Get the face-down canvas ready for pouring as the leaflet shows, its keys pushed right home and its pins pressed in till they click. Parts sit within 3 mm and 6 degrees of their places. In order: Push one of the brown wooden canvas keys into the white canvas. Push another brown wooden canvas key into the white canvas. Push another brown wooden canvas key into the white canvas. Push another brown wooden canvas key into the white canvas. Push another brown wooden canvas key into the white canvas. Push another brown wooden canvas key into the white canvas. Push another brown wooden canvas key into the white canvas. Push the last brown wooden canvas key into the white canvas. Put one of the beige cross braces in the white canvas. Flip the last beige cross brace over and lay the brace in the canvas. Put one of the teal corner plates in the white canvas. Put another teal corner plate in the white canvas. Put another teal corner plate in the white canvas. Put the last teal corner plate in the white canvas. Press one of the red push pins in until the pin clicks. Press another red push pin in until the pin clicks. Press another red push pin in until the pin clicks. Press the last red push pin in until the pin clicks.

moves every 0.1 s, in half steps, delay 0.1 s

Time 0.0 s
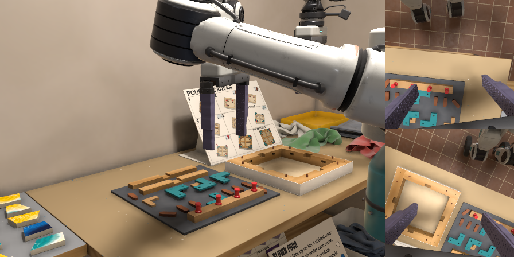C513 R584537529500600500442500418128e658467517 L520556462500600500442500418128e500496390

hold
B502500505
B506500518
R497500500 B512500535
L496502498 B517501550
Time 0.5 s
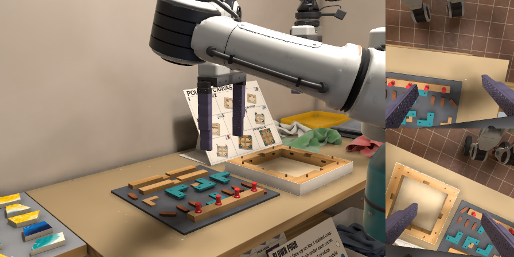C513 R576537529500600500447500415128e650467521 L515555458500600500447500415128e499496385

B520501560
R497500500 B522501565
R499500498 B522501565
L500500500 B519501559
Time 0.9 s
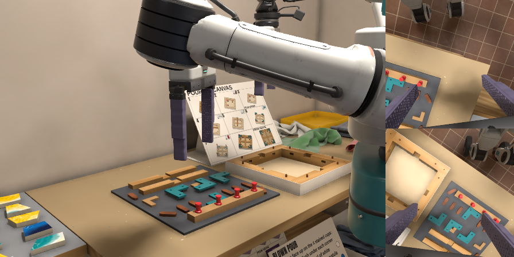C513 R545537524500600500464500407128e619466530 L499556443500600500464500407128e497496368

B516501549
B511501534
B505501517
R504500502 L502498503
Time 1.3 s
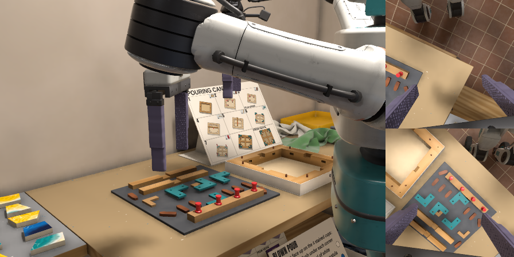C513 R527537518501600500474500403128e601466532 L490556432500600500474500403128e497496358

hold
R502500503
hold
hold
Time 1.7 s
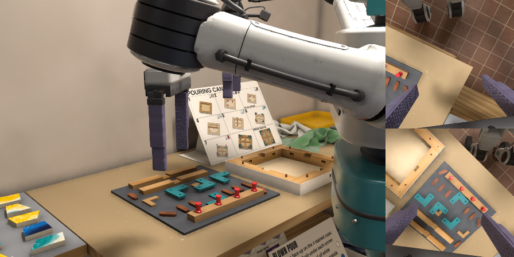C513 R529537518500600500474500403128e602467532 L491556433500600500474500403128e497496358

hold
hold
R501500502
R505500507500504500500
R509502516501508502500
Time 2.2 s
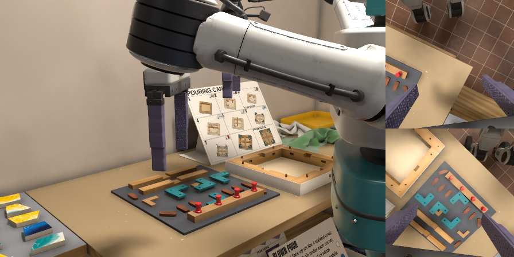C513 R529537519500600500473500404128e603467533 L491556433500600500474500403128e497496358

R516502526503514500500
R523504535503520500500e528504502
R530506542504524502500e536506502
R535510546504528502500e541512506
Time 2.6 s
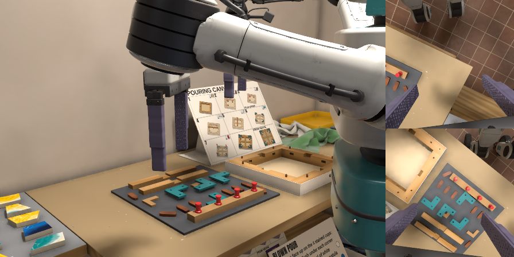C513 R533538526499600502460501408128e609468534 L491556433500600500474500403128e497496358

R540514550504530502500e545518508
R546520551503534500500
R549526549501536502500
R551532545500538500500
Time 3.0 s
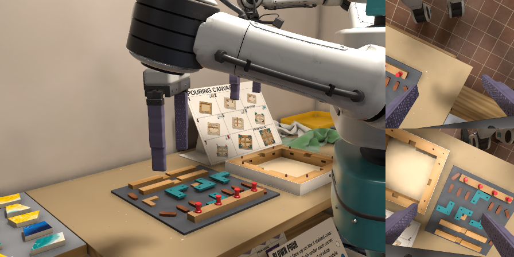C513 R543542537498600504438501421128e620474536 L491556433500600500474500403128e497496358

R551538537498538501500
R548546530497538500500e545544512
R544552520496536498500e539554517
R538558512496534498500e533556516
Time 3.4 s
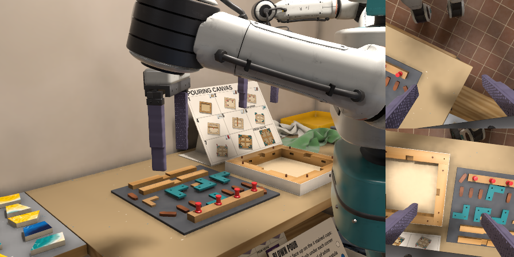C513 R553552544498600502418499442128e630484539 L491555433500600500474500403128e497496358

R530560504494530499500e528558515
R523560494494528499500e518558515
R514560485495524496500e510560517
R507558478495522496500e503560518
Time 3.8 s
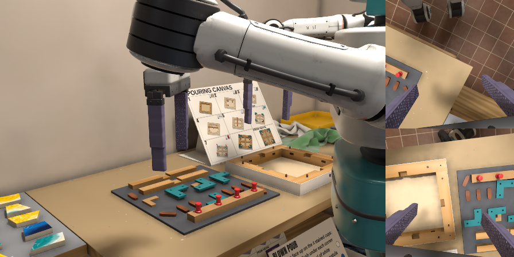C513 R558566543498600498408498461128e635497542 L491556433500600500474500403128e497496358

R499556474496518498500e494558516
R494550470496514498500e489552515
R488544469499512498500e486544515
R486538470500510497500e479538515
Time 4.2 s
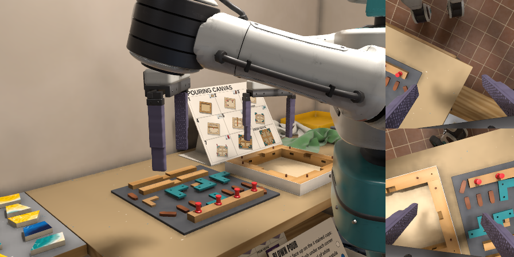C513 R557577537499600495404498473128e633508545 L491555433500600500474500403128e497496358

R486532470502508499500e475536513
R485528472502506499500e479530512
R484522474503504500500e475522510
R485516479503504500500e480516509
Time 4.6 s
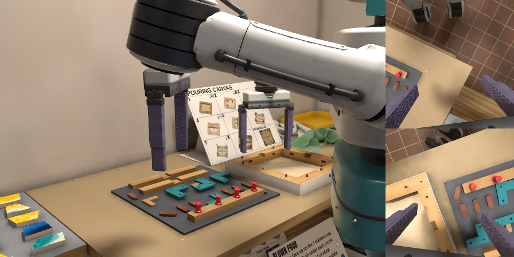C513 R554583531500600497403500478128e627515548 L491556433500600500474500403128e497496358

R488512484503502500500e483512507
R491510487503502500500e485508506
R493508490503502500500e485506506
R494506492e488504504
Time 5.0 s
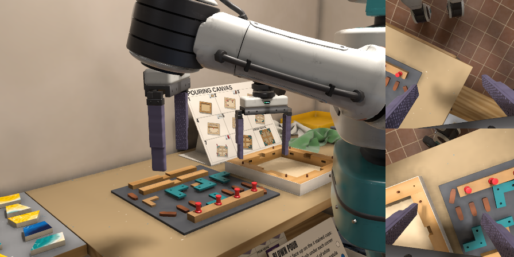C513 R552585527500600499402500480128e624517549 L491556433500600500474500403128e497496358

R497504495503500500500e494502502
Re498502501
R500500500500500500500
hold
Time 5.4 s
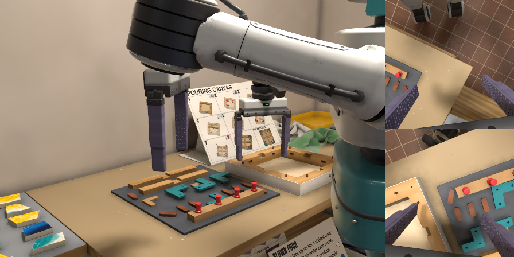C513 R551586527500600500402500480128e623517549 L491556433500600500474500403128e497496358

hold
R500510500500500500460 L500500490
R500522500500500500460 L500500476
R500540500500500500460 L499500454
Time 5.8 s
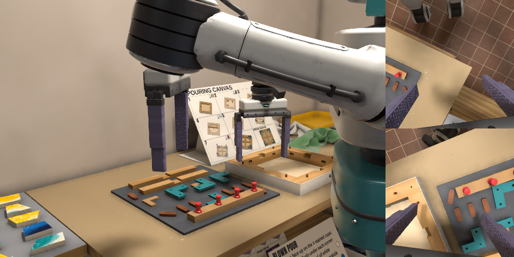C513 R551588527500600500402500480128e623517549 L491556430500600500474500403128e497496356

R498554501 L501500436
R499560498500500500460 L503500424
R500556500500500500460 L502500420
R500540500500500500460 L502500423e517500427
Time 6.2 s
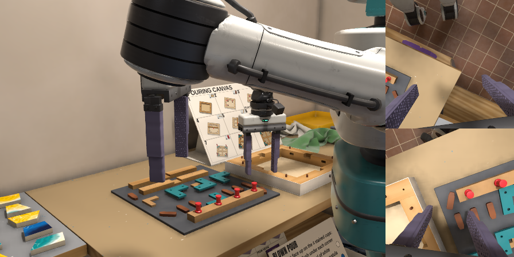C513 R551600527500600500402500480049e621519550 L492556415499600501474500403128e499498340

R500524500500500500472 L502500430e518502436
L500500448
R500502500 L500500468
L500500486
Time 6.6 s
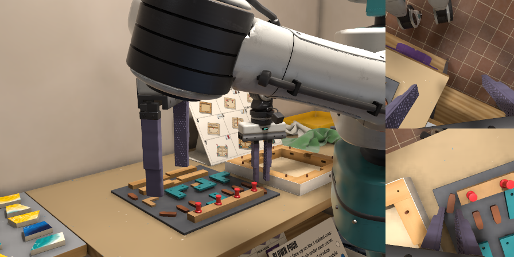C513 R551603527501600500402501480021e620519550 L492556403500600500474500403128e502499329

hold
hold
R500508500
R498518501
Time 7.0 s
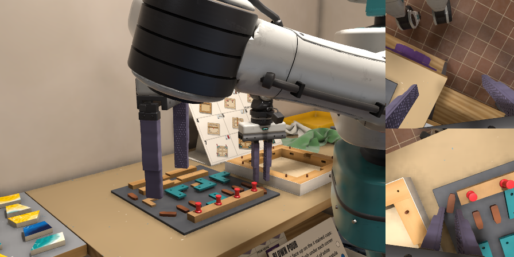C513 R551604527500600500402500480021e620519550 L492556403500600500474500403128e502499329

R498528501498502501500
R500532500 L500500500
R500524500501500502500
R500514500
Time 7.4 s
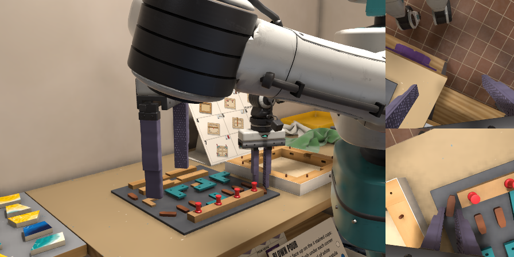C513 R551610527500600500402500481021e619520550 L492556403500600500474500403128e502499329

R500506500
hold
hold
R500500500500500500479
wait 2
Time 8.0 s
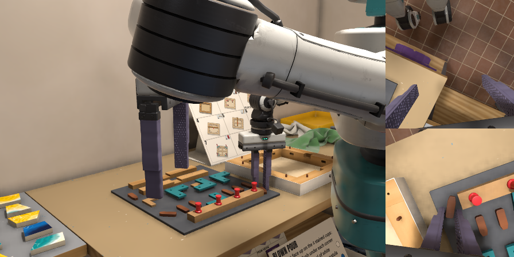C513 R551611527500600500402500480020e619520550 L492556403500600500474500403128e502499329

hold
hold
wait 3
R500486500
R500470500
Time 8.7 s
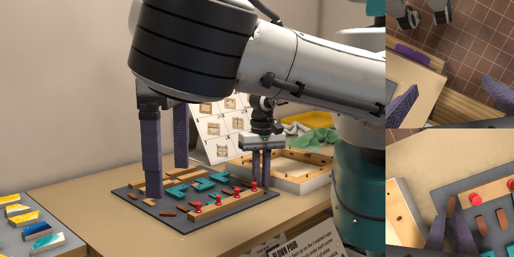C513 R551610527499600500402500480015e619520550 L492556403500600500474500403128e502499329

R503452500500502500500
R505440504500506500500
R513448508497514500500
R520466515494522502500
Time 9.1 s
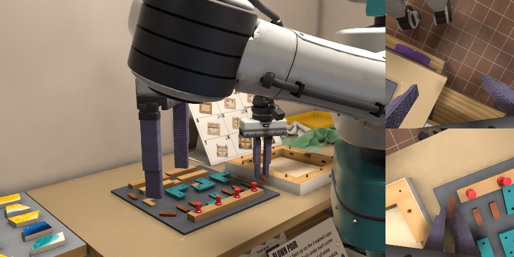C513 R552598528499600500401499486015e624517549 L492556403500600500474500403128e502499329

R527484520493530505500e552488483
R533496523493534505500e557492480
R536500523493536505500
R534500525493538505500
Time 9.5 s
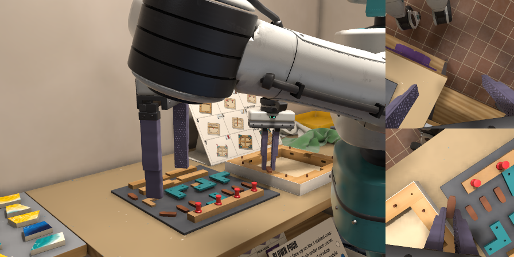C513 R559596533495600495401495510015e636515545 L492555403500600500474500403128e502499329

R534502525492538503500
R534500525492536503500
R536500523492536503500
R534500525491536501500
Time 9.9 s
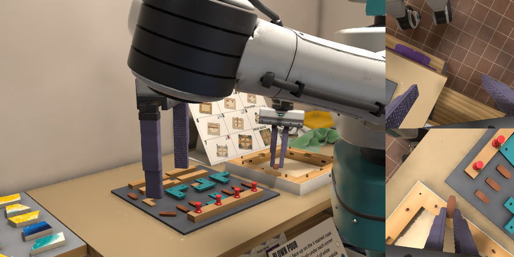C513 R567596538490599491408494538015e646512539 L492556403500600500474500403128e502499329

R534500525491536501500
R534500525491536501500
R536498526491536501500e532496473
R534500525491536501500e530500474
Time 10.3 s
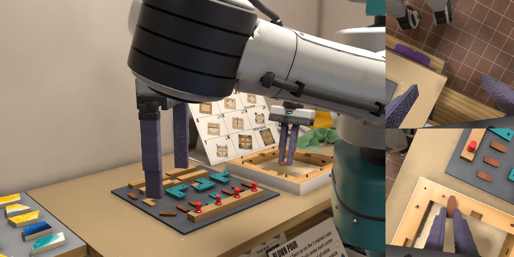C513 R574596544486598488422497562015e653510533 L492556403500600500474500403128e502499329

R529510521491530501500e519502482
R522522514493524500500e510500490
R513526508497514500500
R505522504
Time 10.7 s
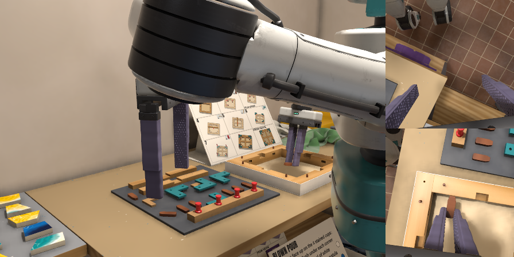C513 R579600547483597485434500575015e656510530 L492556403500600500474500403128e502499329

R501514502500500500500
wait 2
R500500500500500500500
R500502500
R499514498
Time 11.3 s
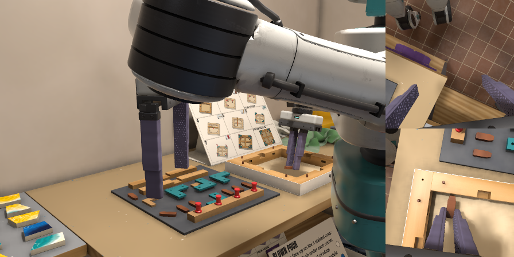C513 R579602547483597485434500575015e656510531 L492556403500600500474500403128e502499329

R499526498
R497530500
R496528498
R495518496
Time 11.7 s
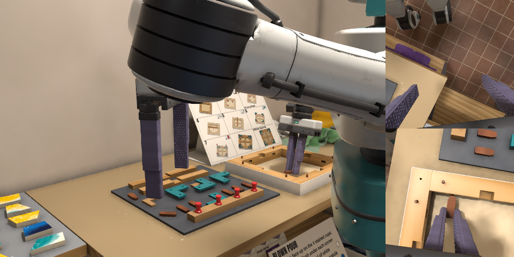C513 R579607547483597485434500575015e654510533 L492556403500600500474500403128e502499329

R495508496
R495504496
R498504497502500499508
R499500498505500494500
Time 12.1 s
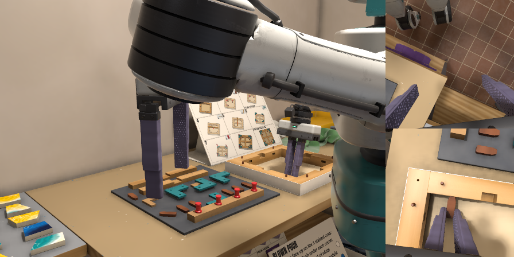C513 R578609546483598485434500576015e653510533 L492556403500600500474500403128e502499329

R499498498509500489500
R499496498515500482500
R498492497518500480500
R494492495513500484500
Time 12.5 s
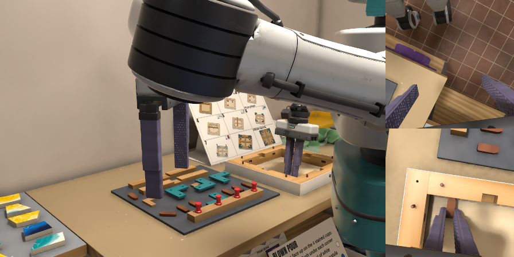C513 R578608546493600494435500576015e648510537 L492556403500600500474500403128e502499329

R490494493507500490500
R488496489504500495500
R486498488
R488500489
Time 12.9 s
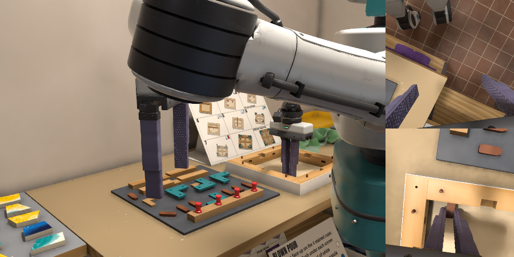C513 R576607544500600500435500576015e644511540 L492556403500600500474500403128e502499329

R491500491
hold
hold
R500500500500500500514
